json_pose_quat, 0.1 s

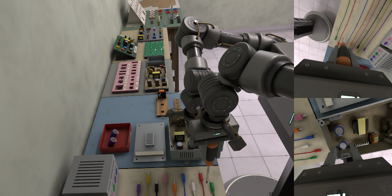R 440 0 78, 0 0 -100, 1 -100 0, 42. L 419 224 272, 0 0 -100, 98 18 0, 29. Camera 528 615 782, 9 -79 -61, -99 -4 -10
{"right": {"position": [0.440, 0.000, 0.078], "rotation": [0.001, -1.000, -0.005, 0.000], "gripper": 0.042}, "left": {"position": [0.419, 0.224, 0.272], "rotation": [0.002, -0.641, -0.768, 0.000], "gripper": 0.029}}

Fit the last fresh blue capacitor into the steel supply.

{"right": {"position": [0.440, 0.000, 0.086], "rotation": [0.001, -1.000, -0.007, 0.002]}, "left": {"gripper": 0.000}}
